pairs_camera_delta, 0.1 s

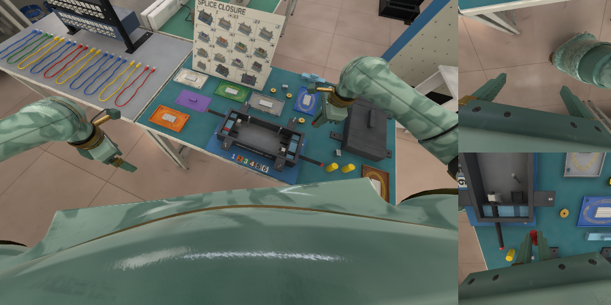R 327 -112 569, -1 39 92, 17 -91 38, 12. L -354 14 506, 1 40 91, 72 63 -28, 110. Base. Camera 614, 0 -40 -92

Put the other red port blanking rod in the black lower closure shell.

R: position x=-34 y=+23 z=+3 rotation rx=-0.5 ry=+2.8 rz=+7.4 grip=-12 | L: position x=+0 y=+0 z=+0
